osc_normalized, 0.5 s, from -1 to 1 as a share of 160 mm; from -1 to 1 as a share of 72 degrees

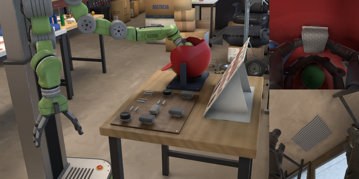R 258 -547 98, 0 0 -100, 78 63 0, 126, tips 18 -74 147, 18 74 147, -18 74 147, -18 -74 147. L 716 232 109, 57 -57 -59, -82 -39 -41, 37, tips 17 27 146, 18 -26 146, -18 -5 142, -18 5 142. Base. Camera 728 -1448 629, -20 91 -36, 98 19 -6

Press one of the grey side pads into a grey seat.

[0.008, -0.008, -0.008, 0.000, 0.000, 0.000, -1.00, 0.000, 0.000, 0.000, 0.000, 0.000, 0.000, 0.000, 0.000, 0.000, 0.000, 0.000, 0.000, -0.043, 0.082, 0.016, 0.000, 0.000, 0.000, 0.65, 0.000, 0.000, 0.000, 0.000, 0.000, 0.000, 0.000, 0.000, 0.000, 0.000, 0.000, 0.000, 0.002, -0.001, -0.003]
